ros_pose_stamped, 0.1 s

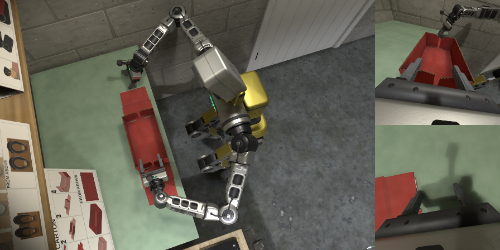R 454 -361 15, 47 0 -88, 0 -100 0, 75. L 457 118 88, 0 -97 -24, -100 0 -3, 76. Base. Camera 380 502 1464, -10 -33 -94, -95 31 -1
right_pose: {position: {x: 0.4542, y: -0.3614, z: 0.0152}, orientation: {x: -0.970, y: -0.002, z: -0.242, w: 0.001}}
right_gripper: {position: 0.0755}
left_pose: {position: {x: 0.4567, y: 0.1177, z: 0.0878}, orientation: {x: 0.550, y: -0.566, z: 0.442, w: 0.427}}
left_gripper: {position: 0.0760}
base: {forward: 0.0000, left: 0.0000, turn_left: 0.000}

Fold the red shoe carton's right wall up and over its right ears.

right_pose: {position: {x: 0.4550, y: -0.3523, z: 0.0122}, orientation: {x: -0.970, y: -0.002, z: -0.241, w: 0.000}}
left_pose: {position: {x: 0.4563, y: 0.1179, z: 0.0781}, orientation: {x: 0.554, y: -0.567, z: 0.436, w: 0.426}}
left_gripper: {position: 0.0768}
base: {forward: 0.0000, left: -0.0001, turn_left: 0.000}
